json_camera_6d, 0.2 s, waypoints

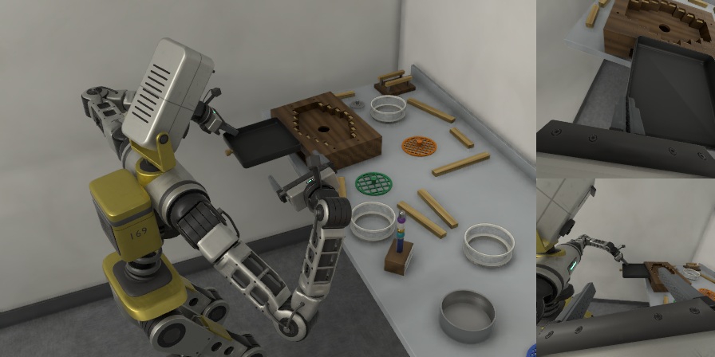R 62 -24 1388, -35 -45 83, 86 -49 9, 110. L -117 -159 2005, 69 36 63, 41 52 -75, 3. Base. Camera 1174, -8 -79 -61
{"right": {"position": [0.062, -0.024, 1.388], "rotation": [-0.366, -0.746, -0.557, 0.864, -0.494, 0.094], "gripper": 0.110}, "left": {"position": [-0.117, -0.159, 2.005], "rotation": [0.597, -0.773, -0.216, 0.407, 0.524, -0.748], "gripper": 0.003}, "base": [0.000, 0.000, 0.000]}

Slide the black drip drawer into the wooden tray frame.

{"right": {"position": [0.063, -0.024, 1.388], "rotation": [-0.366, -0.746, -0.557, 0.864, -0.494, 0.094], "gripper": 0.110}, "left": {"position": [-0.113, -0.129, 2.030], "rotation": [0.593, -0.776, -0.213, 0.408, 0.518, -0.752], "gripper": 0.000}, "base": [0.000, 0.000, 0.000]}
